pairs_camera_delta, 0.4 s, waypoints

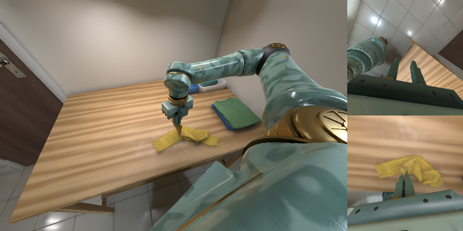R 16 27 498, 1 66 75, 84 -41 36, 4. L -480 239 213, 0 65 76, -65 -58 49, 30. Base. Head -40 49. Camera 509, 0 -66 -75

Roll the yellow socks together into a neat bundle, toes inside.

R: position x=-26 y=+43 z=+21 rotation rx=-0.1 ry=-0.4 rz=-0.4 grip=+3 | L: position x=+0 y=+0 z=-1 rotation rx=+0.4 ry=-0.2 rz=+0.1 | base forward=+0 left=+0 turn_left=+0.0 | head pan=+0.3 tilt=+0.0
